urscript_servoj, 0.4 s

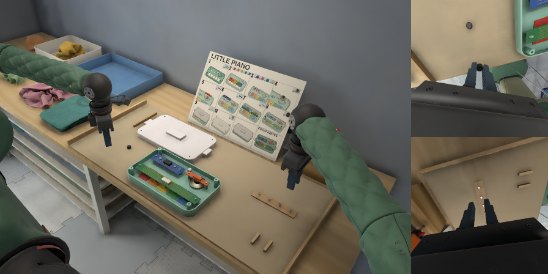R joints 107 58 -101 110 99 -90 -42, 726 -313 130, 0 0 -100, -100 -6 0, 22. L joints 117 67 -112 139 -81 85 43, 507 276 93, 0 0 -100, -45 -89 0, 14. Torso joints 459. Camera 33 -596 802, 60 54 -59, 67 -74 1
servoj([1.8649, 1.0087, -1.7594, 1.9191, 1.7328, -1.5704, -0.7365]) # right
rq_move(205) # right
servoj([2.0390, 1.1761, -1.9469, 2.4294, -1.4184, 1.4809, 0.7476]) # left
rq_move(223) # left
set_torso([0.459])

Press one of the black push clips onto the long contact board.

servoj([1.8661, 1.0105, -1.7587, 1.9221, 1.7328, -1.5703, -0.7352]) # right
servoj([2.0076, 0.9352, -1.9220, 2.3790, -1.3957, 1.3922, 0.9174]) # left
rq_move(255) # left
